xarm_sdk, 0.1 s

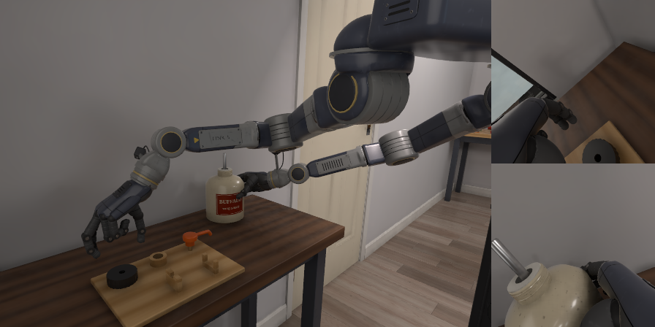R 592 281 89, -4 91 -40, 100 5 0, 96, tips 15 -20 118, 21 112 121, 4 112 123, -12 111 120, -28 103 103. L 307 623 101, 0 0 -100, 28 -96 0, 76, tips 15 -1 124, 24 -93 126, 6 -92 125, -10 -40 66, -22 -39 59. Base. Camera -332 590 415, 91 -36 -23, -36 -93 1
right.set_servo_cartesian([591.7, 280.7, 89.4, -179.7, -66.1, 92.5])
right.set_gripper_position(850)
right.move_thumb(15.2, -20.1, 118.2)
right.move_index(21.0, 112.5, 120.5)
right.move_middle(4.0, 111.6, 122.6)
right.move_ring(-12.5, 110.5, 119.8)
right.move_little(-28.3, 102.8, 103.2)
left.set_servo_cartesian([307.3, 623.4, 100.7, -179.9, -0.2, 16.2])
left.set_gripper_position(675)
left.move_thumb(15.0, -1.2, 124.1)
left.move_index(23.7, -92.6, 125.7)
left.move_middle(6.2, -92.3, 125.2)
left.move_ring(-9.9, -39.7, 66.1)
left.move_little(-21.7, -39.0, 59.3)
base.move(0.0, 0.0, 0.0)

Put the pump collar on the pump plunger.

right.set_servo_cartesian([590.8, 281.8, 89.2, -179.5, -66.1, 92.4])
right.move_thumb(14.2, -16.8, 119.2)
right.move_index(21.3, 107.3, 123.0)
right.move_middle(3.9, 110.0, 122.9)
right.move_ring(-12.4, 110.5, 119.8)
right.move_little(-28.3, 102.9, 103.2)
left.set_servo_cartesian([307.7, 623.4, 82.2, -179.9, -0.2, 16.1])
left.set_gripper_position(659)
left.move_thumb(15.1, -1.7, 124.1)
left.move_index(23.7, -91.6, 125.7)
left.move_middle(6.2, -91.3, 125.2)
left.move_ring(-9.9, -39.8, 66.2)
left.move_little(-21.5, -38.9, 59.3)
